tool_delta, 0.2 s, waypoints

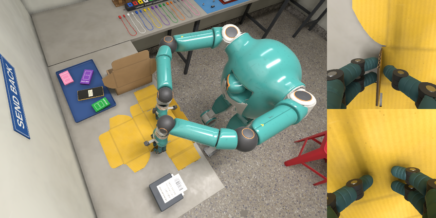R 18 936 437, -10 99 -9, 31 -5 -95, 24, tips 0 -20 145, 12 21 147, -12 21 147. L 7 903 281, -15 98 -8, -49 0 87, 6, tips 0 11 145, 12 -12 147, -12 -13 146. Base. Camera 956, 4 88 48, 100 -5 0

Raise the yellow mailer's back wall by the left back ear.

R503494521500501500513t500487505i500498501m500500500 L501498501500499500494t500495500i500505500m500505500 B500500500
